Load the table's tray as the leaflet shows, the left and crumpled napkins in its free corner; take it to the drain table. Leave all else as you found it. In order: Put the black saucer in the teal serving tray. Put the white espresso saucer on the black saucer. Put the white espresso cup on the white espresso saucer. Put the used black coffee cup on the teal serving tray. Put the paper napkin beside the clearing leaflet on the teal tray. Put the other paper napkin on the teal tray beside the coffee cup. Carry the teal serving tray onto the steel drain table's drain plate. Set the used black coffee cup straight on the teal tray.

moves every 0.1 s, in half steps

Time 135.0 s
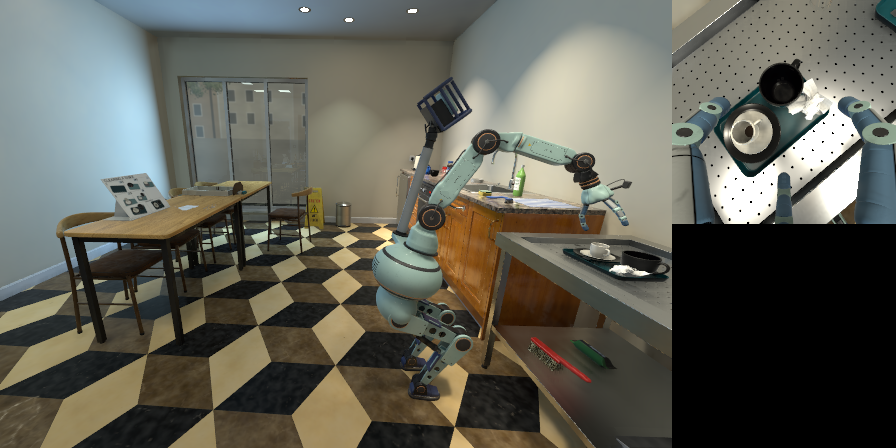C515 R768562515545585472414534463132t500426647i564537647m436537647e659491560

R500500500
hold
hold
hold
hold
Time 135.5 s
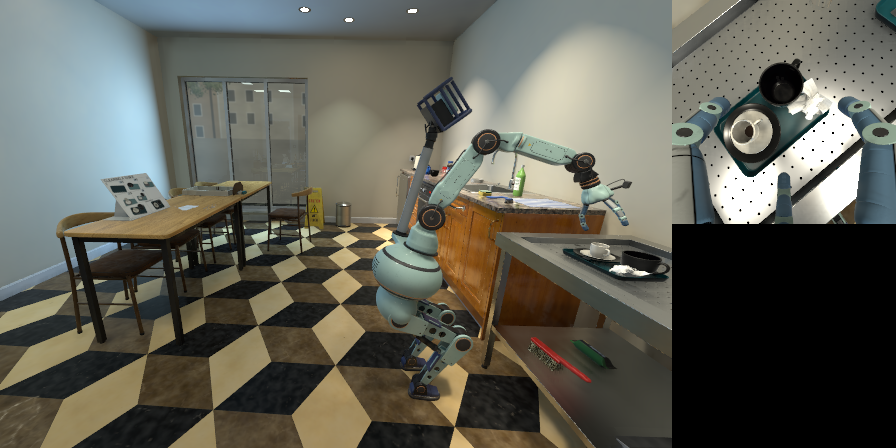C515 R768562515545585472413534463132t500426647i564537647m436537647e659491560

hold
hold
hold
hold
hold
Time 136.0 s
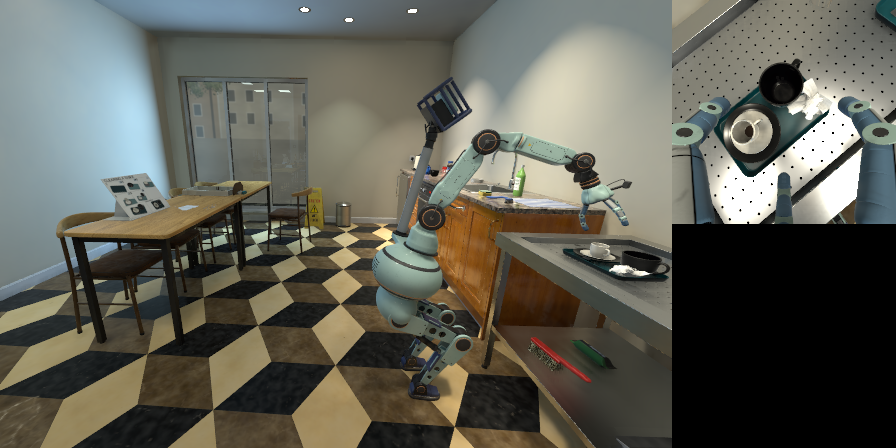C515 R768562515545585472413534463132t500426647i564537647m436537647e659491560

hold
hold
hold
hold
hold
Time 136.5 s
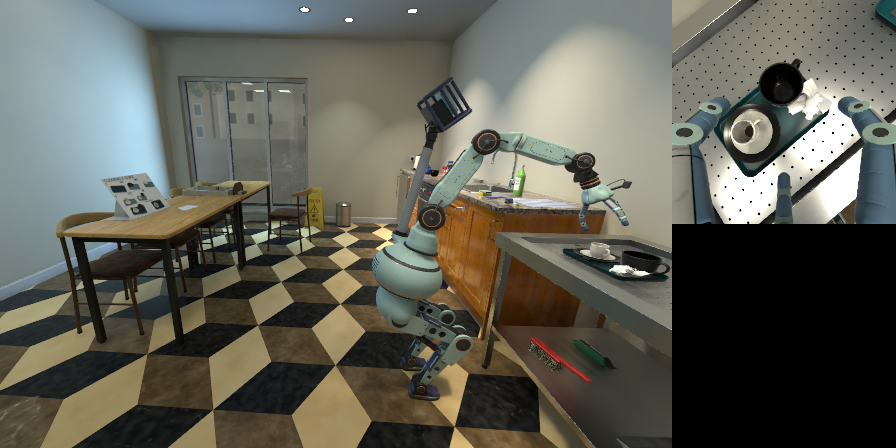C515 R768562515545585472413534463132t500426647i564537647m436537647e659491560

done
